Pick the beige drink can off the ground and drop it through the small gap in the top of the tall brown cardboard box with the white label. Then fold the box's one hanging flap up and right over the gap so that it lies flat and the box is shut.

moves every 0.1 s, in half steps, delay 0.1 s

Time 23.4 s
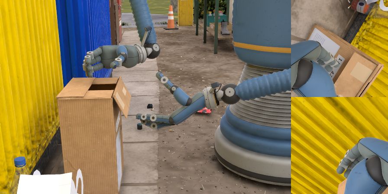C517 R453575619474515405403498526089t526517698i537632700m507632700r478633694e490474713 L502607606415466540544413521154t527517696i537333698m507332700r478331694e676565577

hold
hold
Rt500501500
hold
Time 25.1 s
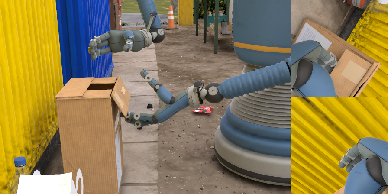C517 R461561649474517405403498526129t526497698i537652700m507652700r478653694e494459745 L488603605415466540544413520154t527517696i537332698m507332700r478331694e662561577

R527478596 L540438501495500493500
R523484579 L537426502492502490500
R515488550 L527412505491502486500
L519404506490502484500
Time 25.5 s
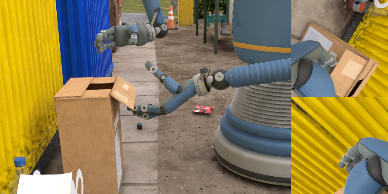C517 R465558666474516405403498526129t526497698i537652700m507652700r478653694e499456757 L494594606412474539537410524154t527517696i537332698m507332700r478331694e669558564

L507396508490504484500i501501501e472438419
L497394510490504482500
L478396510490504482500
L463404511492504482500
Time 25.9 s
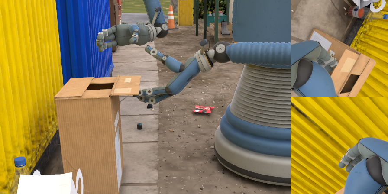C517 R465557667474515405403497526129t526497698i537652700m507652700r478653694e499457757 L496577607409489540524408529154t527517696i538333699m507332700r478331694e663547551

L448412509494504483500e402418468
L435418508494504483500e395416483
L424430507495504480500i499500500e389416498
L417444503497502480500
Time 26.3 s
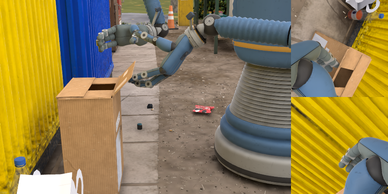C517 R466557667474515405403498526129t526497698i537652700m507652700r478653694e499457757 L488565608409500541514407533154t527517696i538333699m507332700r478331694e651536547

L412458503498500477500
L410470502499500479500
L408484504497500480500i500499500
L411500501498498482500
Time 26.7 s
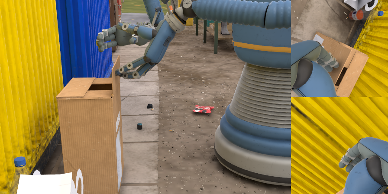C517 R466557667474515405403498526129t526497698i537652700m507652700r478653694e499457757 L470558609411514542500406533154t527518696i537333699m507332700r478331694e627518552

L418514501499496484500e414450583
L427524498501496485500e424462587
L438530498502496487500i501498499
L451534498501496489500
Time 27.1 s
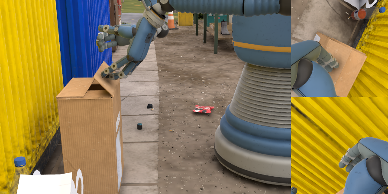C517 R466557667474515405403498526129t526497698i537652700m507652700r478653694e499457757 L455562609413524542490406533154t527518696i537334699m507332700r478331694e614510565

L463532498499496492500
L472530497500496494500
L480526496500496494500
L487520498501496496500i500495498
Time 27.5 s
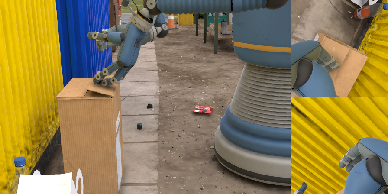C517 R466557667474515405403498526129t526497698i537652700m507652700r478653694e499457757 L448568609414528542485406531154t527518696i537338700m507332700r478331694e607506575

hold
L502504499
hold
hold
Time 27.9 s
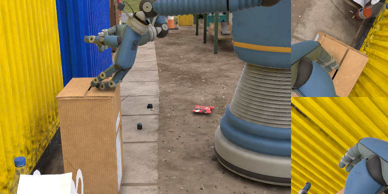C517 R466557667474515405403498526129t526497698i537652700m507652700r478653694e499457757 L446570609413529541483406531154t526518696i537339700m507333700r478332694e606506578

L516472499
L532446500
L554418498
L571410499e538500419
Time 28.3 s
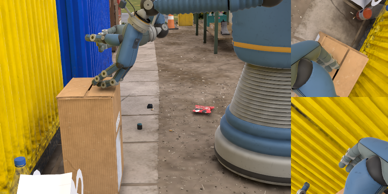C517 R465557667474515404403498526129t526497698i537652700m507652700r478653694e499457757 L449566608413530540482407531154t527518696i537339700m507332700r478332694e609506570

L589414499e548508413
L599426500e554512418
R503496501 L597446500e553514427
L585460500e547514441
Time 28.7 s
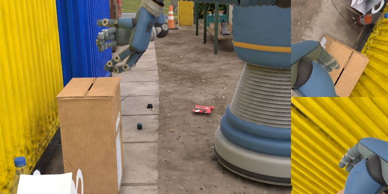C517 R466557667474515404403498526129t526497698i537652700m507652700r478653694e499457757 L463553608413530539482407532154t526518696i537339700m507332700r478332694e616506557

L555476500e529510467
L528488501
hold
hold
